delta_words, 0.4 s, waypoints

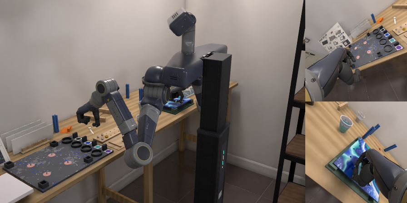R 162 880 2235, 0 100 0, -90 0 43, 2, tips 17 34 106, 18 57 108, 7 45 62, -10 43 56, -22 42 51. L -275 660 1389, 0 100 0, 88 0 -48, 15, tips 17 -26 107, 17 -68 108, 6 -44 74, -10 -40 66, -21 -39 60. Base. Camera 934, 0 36 93, 100 0 0

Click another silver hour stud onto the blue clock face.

R left 1 down 2 tipaway 0 close 2t500505498i501493496m500500500r500500500l501500501 L right 0 open 1t500500500m500500499r500500500l500500500 B500500500
